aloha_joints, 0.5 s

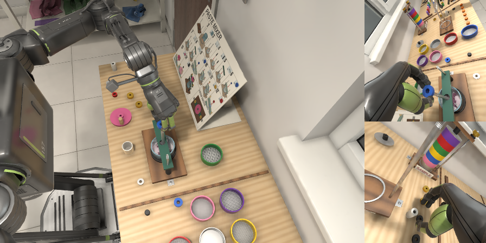R joints 81 96 -99 73 111 -36 -23, 388 -671 88, 3 0 -100, 99 -17 3, 37, tips 15 21 124, 23 73 125, 6 72 125, -10 40 66, -21 39 59. L joints 87 33 -79 112 82 -64 16, 426 -5 214, 0 0 -100, -44 90 0, 23, tips 15 -27 124, 23 -65 126, 7 -65 125, -10 -43 56, -22 -42 50. Torso joints 389. Base. Camera 366 -435 916, 15 51 -85, 97 -26 2
[1.524, 0.582, -1.374, 1.957, 1.425, -1.114, 0.285, 0.24, 0.015, -0.027, 0.124, 0.023, -0.065, 0.126, 0.007, -0.065, 0.125, -0.010, -0.043, 0.056, -0.022, -0.042, 0.050, 1.416, 1.675, -1.732, 1.283, 1.944, -0.631, -0.402, 0.38, 0.015, 0.021, 0.124, 0.023, 0.073, 0.125, 0.006, 0.072, 0.125, -0.010, 0.040, 0.066, -0.021, 0.039, 0.059, 0.389, 0.000, 0.000, 0.000]

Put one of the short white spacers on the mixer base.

[1.524, 0.582, -1.374, 1.958, 1.425, -1.115, 0.286, 0.08, 0.016, -0.038, 0.121, 0.022, -0.059, 0.124, 0.007, -0.060, 0.124, -0.011, -0.042, 0.056, -0.021, -0.042, 0.050, 1.389, 1.632, -1.764, 1.249, 1.972, -0.574, -0.408, 0.39, 0.015, 0.020, 0.124, 0.023, 0.073, 0.125, 0.006, 0.072, 0.125, -0.010, 0.040, 0.066, -0.021, 0.039, 0.060, 0.389, 0.000, 0.000, 0.000]
